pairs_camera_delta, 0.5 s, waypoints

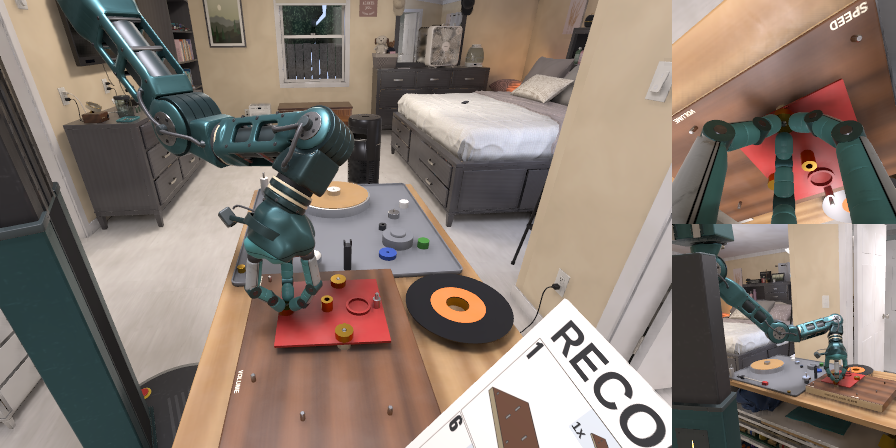R -73 114 524, 1 88 47, 83 -27 50, 10, tips 0 -12 150, 13 7 151, -11 6 150. Base. Camera 423, -1 -88 -47

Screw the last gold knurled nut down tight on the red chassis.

position x=+0 y=+0 z=+0 rotation rx=+0.1 ry=-0.1 rz=+0.2 grip=+30 thumb thumb_x=+0 thumb_y=-16 thumb_z=+2 index index_x=+12 index_y=+6 index_z=+1 middle middle_x=-13 middle_y=+8 middle_z=+3 | base forward=+0 left=+0 turn_left=+0.0
